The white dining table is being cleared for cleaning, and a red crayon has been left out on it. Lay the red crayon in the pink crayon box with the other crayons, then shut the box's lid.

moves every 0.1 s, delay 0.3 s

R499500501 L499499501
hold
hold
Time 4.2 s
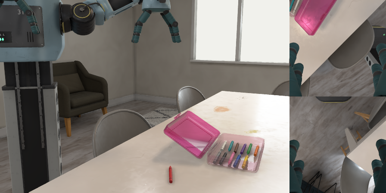C511 R406492459500600500598500519112t519434631i519566631m481566631r481434631e331451451 L507499482500600500402500481112t519566631i519434631m481434631r481566631e497451558

hold
R498499501
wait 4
L499501498t500499500i500501500m500501500r500499500
L500507485500502500500t500488500i500512500m500512500r500488500
L501515468500504500500
L503523451500505500500t500489500i500511500m500511500r500489500e518515452
L504529441499506500500t500489500i500511500m500511500r500489500e512505443
L505532436499506500500t500489498i500511500m500511500r500489500
L504533434499507499500t500489494i500511496m500511496r500489496
L503533433498507499500t500487486i500511490m500511490r500489490
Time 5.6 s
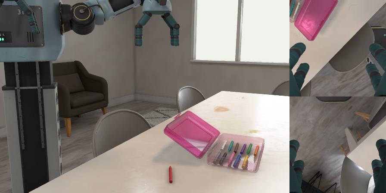C511 R406492459500600500598500519112t519434631i519566631m481566631r481434631e331451451 L508503475500600501401500484093t519554631i519445631m481445631r481555631e501454550

L502533432498508499500t500485483i500515484m500515484r500485484
L502534431498509500500t500487486i500515484m500515484r500486484
L502535432498509500500t500490490i500512487m500512487r500488487
L502538433498509500500t500491495i500508491m500508491r500492491
L502540436498508500500t500491497i500508494m500508494r500492494
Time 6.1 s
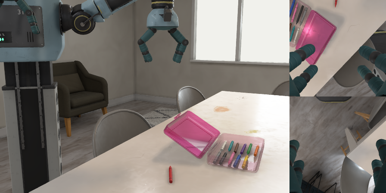C511 R406492459500600500598500519112t519434631i519566631m481566631r481434631e331451451 L511515451500600502400500492056t519534619i519462624m481462624r481538624e499450525

L501544445498507500500t500497499i500508497m500508497r500492497
L499545457497506500500t500498499i500502499m500502499r500498499e470534446
L498534473497504499500t500491495i500509494m500509494r500491494e475521464
Lt500498499i500503498m500503498r500497498
Lt500495497i500510494m500510494r500489494
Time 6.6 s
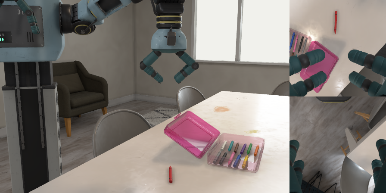C511 R406492459500600500598500519112t519434631i519566631m481566631r481434631e331451451 L513529426499600502400499502027t519520609i519477609m481477609r481523609e491458497

Lt500501501i500501501m500501501r500499501
Lt500502502i500498503m500498503r500501503
Li500496504m500496504r500504504
hold
hold
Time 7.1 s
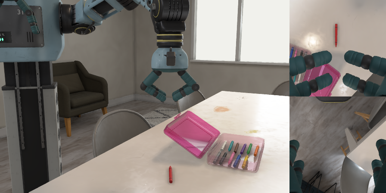C511 R406492459500600500598500519112t519434631i519566631m481566631r481434631e331451451 L513538419500600500400500505013t519515607i519486605m481486605r481514605e485463488

R499501501 L499501501
R499506501e501507500 L499506501e498510497
R499514501e501515500 L499514501e498517497
R499523501e500524499 L499523501e498525498
R498531501e500529499 L498530501e499531497
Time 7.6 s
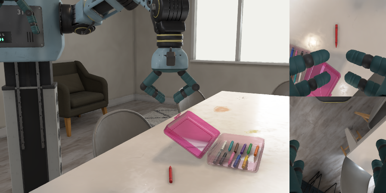C511 R406493459500600500598500519112t519434631i519566631m481566631r481434631e331451451 L513538419500600499400500505020t519518609i519482609m481482609r481518609e485463488

R498533501e500532499 L498532501e499533498
R498534501e500533499 L498533502e499534498
R499533501e500533499 L499532502e499534498
R499531501e501532499 L499530502e499534498
R499529501e501531500 L499529501e499533498
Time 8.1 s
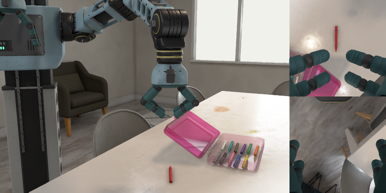C511 R406502459500600500598500519112t519434631i519566631m481566631r481434631e331459451 L513548418500600500400500505020t519518609i519482609m481482609r481518609e485471487

R499529501e501531500 L498528501e499533498
R499530501e500531500 L498529501e499534498
R499531501e500532500 L498530501e499534498
R498530501e500531500 L499529501e499534498
R498525501e501529501 L499524501e499531499
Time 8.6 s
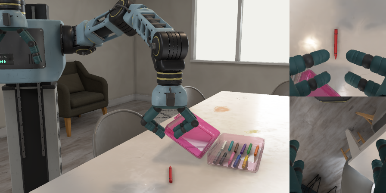C511 R406514459500600500598500519112t519434631i519566631m481566631r481434631e331471451 L513560419500600499400500505020t519518609i519482609m481482609r481518609e485482487

R498517501e501523501 L499517501e499524499
R499509501
L499503502
hold
hold
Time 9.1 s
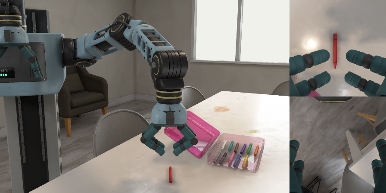C511 R406524459500600500598500519112t519434631i519566631m481566631r481434631e331482451 L513570418500600499400500505020t519518609i519482609m481482609r481518609e485494488

hold
L501513506500501500500
L502525511e501505498
L503531513e500505499
L502523510
hold
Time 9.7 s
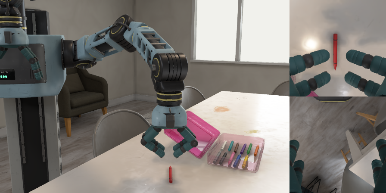C511 R406525459500600500598500519112t519434631i519566631m481566631r481434631e331484451 L513571419500600499400500506020t519518609i519482609m481482609r481518609e485495488

hold
hold
hold
hold
hold
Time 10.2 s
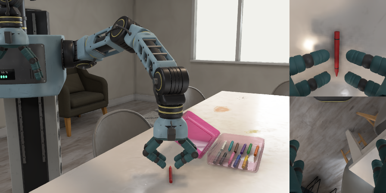C511 R406525459500600500598500519112t519434631i519566631m481566631r481434631e331484451 L514579422500600499400500506020t519518609i519482609m481482609r481518609e485496488

L498498502
hold
L498498503
hold
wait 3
R499501501 L499498501
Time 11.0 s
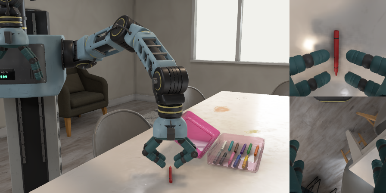C511 R406525459500600500598500519112t519434631i519566631m481566631r481434631e331484451 L514579422500600499400500506020t519518609i519482609m481482609r481518609e485495488

R499504501e500504500 Le499503500
R499508501e500509500 Le499505501
R498513501e500514500 Le499508502
R498517501e500519500 Le499511503
R498522501e500523500 Le499513503
R499525501e501526500 L498498501e499515503
R499526500e501528500 Le498516504
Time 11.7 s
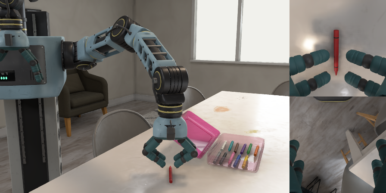C511 R406527459500600500598500519112t519434631i519566631m481566631r481434631e331485451 L514579422500600499400500506020t519518609i519482609m481482609r481518609e485496489

R499526500e501528500 Le498517503
R499525501e501527500 L499499501e498517503
R499522501e500524500 Le498516502
R499518501e500520500 Le498515501
R499514501e500515500 L499500501
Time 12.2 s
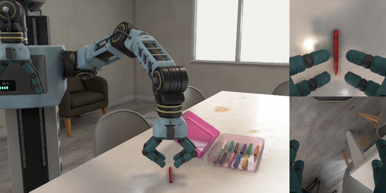C511 R406536459500600500598500519112t519434631i519566631m481566631r481434631e331495451 L514579422500600499400500506020t519518609i519482609m481482609r481518609e485501490

hold
hold
L499499501
hold
hold
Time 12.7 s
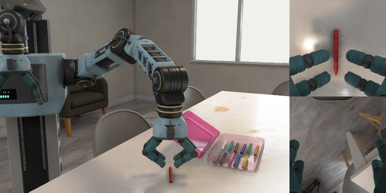C511 R406543459500600500598500519112t519434631i519566631m481566631r481434631e331502451 L514579422500600499400500506020t519518609i519482609m481482609r481518609e485505491

L500508501
L501517502e506513500
L501523502e508517501
L501523502e509518502
L500516501e506514501
L499509501
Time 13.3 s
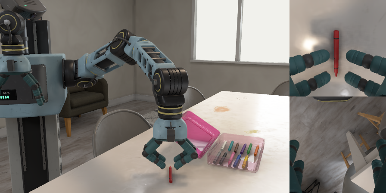C511 R406544459500600500598500519112t519434631i519566631m481566631r481434631e331502451 L514581422500600500400500506020t519518609i519482609m481482609r481518609e485506491

hold
hold
hold
L499499501r500501501
L499497501t500496501i500505501m500504501r500496501
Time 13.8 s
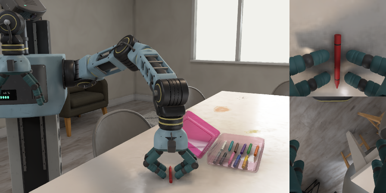C511 R406544459500600500598500519112t519434631i519566631m481566631r481434631e331502451 L515587423500600499400500506020t519518609i519482609m481482609r481517608e488511492

L499496501
Lt500495500i500505500m500505500r500495500
Lt500495500i500505500m500505500r500495500
Lt500495500i500505500m500505500r500495500
Lt500495500i500505500m500505500r500495500
Lt500495500i500505500m500505500r500495500
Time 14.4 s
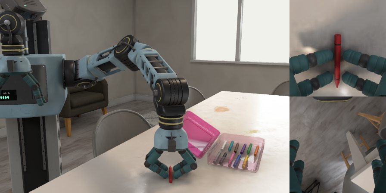C511 R406544459500600500598500519112t519434631i519566631m481566631r481434631e331502451 L515586422500600499400500506011t519513609i519487609m481486609r481513609e488511492

Lt500495500i500505500m500505500r500495500
Lt500499500i500501500m500501500r500499500
Lt500498497i500504496m500503497r500497497
hold
Lt500496497i500506496m500505497r500496497
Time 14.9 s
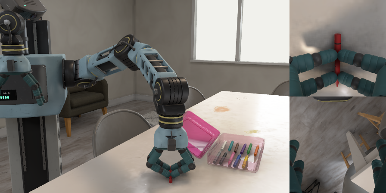C511 R406544459500600500598500519112t519434631i519566631m481566631r481434631e331502451 L515586422500600499400500506000t519507610i519492610m481492610r481507609e488510492

Lr500495498
Lm500506497r500494497
L499499501t500495497i500507495
L499499501i500508495m500507496r500493496
L499498501t500494496i500509494m500508494r500493495
L499495501
L499491501i500510493m500509494r500492494
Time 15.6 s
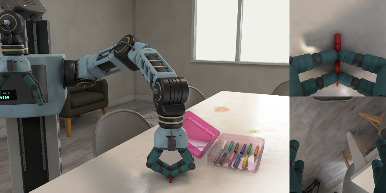C511 R406544459500600500598500519112t519434631i519566631m481566631r481434631e331502451 L515586423500600500400500506000t519507609i519492609m481492609r481507609e488510492

L499482501
L498473501t500493495i500511492m500510493r500490493
L498463501i500511491m500511492r500490492
L498458502e499490505
L499466502t500492494i500513490m500512491r500489491e500494504
L499479502e500498503
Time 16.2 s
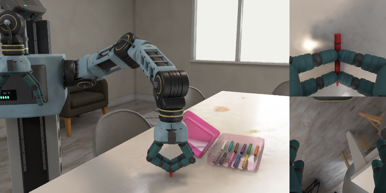C511 R406544459500600500598500519112t519434631i519566631m481566631r481434631e331502451 L515582422500600499400500506000t519507609i519492610m481492609r481507609e487509493

Lt500491493i500514489m500513489r500487490e500501500
hold
Lt500490492i500515487m500514488r500486489
hold
L501498502500501499500i500516486m500515487r500485488
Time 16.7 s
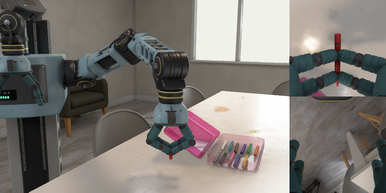C511 R406544459500600500598500519112t519434631i519566631m481566631r481434631e331502451 L515571423500600499400500506000t519507609i519492610m481492610r481507609e487506495

L514495507499503497500
L529491514498506494500t500489491i500517485m500516485r500485486
L543488520498509492500
L551488524497511491500t500488490i500517483m500517484r500484485
L555490526497512490500
L557493527497513488500t500488489i500518482m500518482r500483483
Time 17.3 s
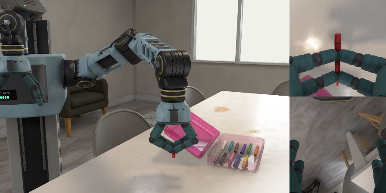C511 R406544459500600500598500519112t519434631i519566631m481566631r481434631e331502451 L518570424502600499400502509000t519507609i519492610m481492610r481507609e488505496

L558497527497514487500
L558499527497514487500t500487489i500519481r500482483
L557505527497514488500t500487488i500520480m500519481r500482482
L555511526498513489500
L549519523498511490500t500486488i500520479m500520480r500481481
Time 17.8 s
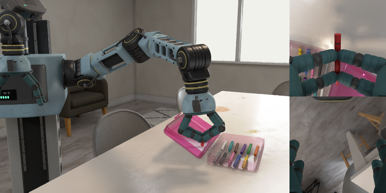C511 R406544459500600500598500519112t519434631i519566631m481566631r481434631e331502451 L537567432513599494404514522000t519507609i519492610m481492610r481507609e494505504

L540523519498508492500t500486487i500521478m500520479r500480480
L526519513499505494500
Li500521477m500521478r500480479
Lt500485486i500522476m500521477r500479478
hold
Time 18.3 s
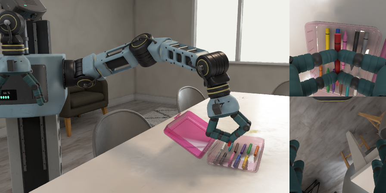C511 R406544459500600500598500519112t519434631i519566631m481566631r481434631e331502451 L560571442526596487412529538000t519507609i519492610m481492610r481507609e499509510

L499499501
hold
L500501501
L503510499
L507520497
L508524496
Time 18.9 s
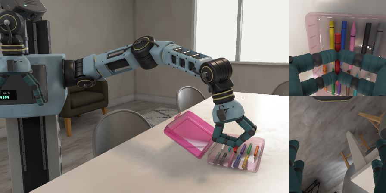C511 R406544459500600500598500519112t519434631i519566631m481566631r481434631e331502451 L563574444529595486414532540000t519507609i519492610m481492610r481507609e500511511

L507522497t500488490i500518483m500518483r500483484
L504514499t500496497i500507495m500507495r500493495
Lt500501500i500499500m500499500r500501500
Lt500504500i500496500m500496500r500504500
Lt500506500i500494500m500494500r500506500
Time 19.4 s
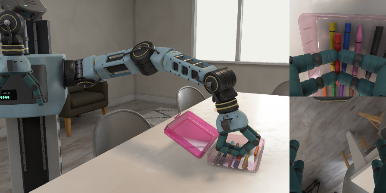C511 R406544459500600500598500519112t519434631i519566631m481566631r481434631e331502451 L566582443528595487414531540000t519507609i519492610m481492610r481507609e499516507

Lt500506500i500494500m500494500r500507500
Lt500505500
Li500498499r500504500
Lt500503500
hold
